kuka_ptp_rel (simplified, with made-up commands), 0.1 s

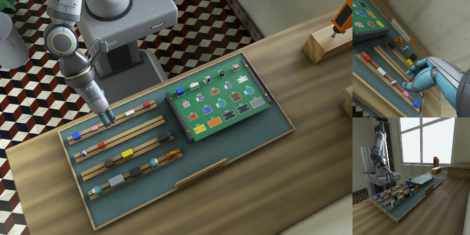R joints -31 14 -65 127 70 33 -88, 430 -145 89, 0 1 -100, 100 2 0, 18, tips 13 24 105, 20 55 105, 5 55 106. Torso joints 537. Base. Camera 778 -122 796, -34 17 -92, 44 90 1

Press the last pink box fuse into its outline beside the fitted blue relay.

PTP_REL {A1 2.47, A2 1.55, A3 0.91, A4 -0.88, A5 1.28, A6 1.52, A7 -1.59}
